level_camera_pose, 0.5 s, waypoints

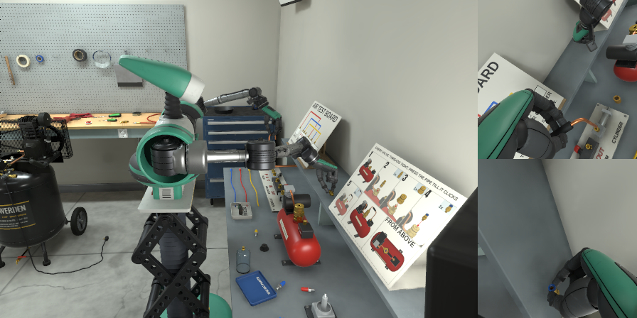R 380 588 1138, 14 87 -48, 96 0 29, 1, tips 15 36 124, 16 59 125, 7 45 62, -10 43 56, -22 42 51. L 170 445 1483, 1 100 0, -89 1 45, 8, tips 15 -35 123, 24 -58 125, 6 -58 125, -10 -43 56, -22 -42 51. Base. Camera 818, 0 37 93, 100 0 0
R595647535514587452596500529001t500500500i500500500m500500500r500500500l500500500 L543611621501600500411501545008t500500500i500500500m500500500r500500500l500500500 B500500500

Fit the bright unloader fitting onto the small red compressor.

R595644534514587452596500529000t500504499i501495499m500500501r500500501l501500501 L543611621501600500411501545000t500488496i499506497m500506498
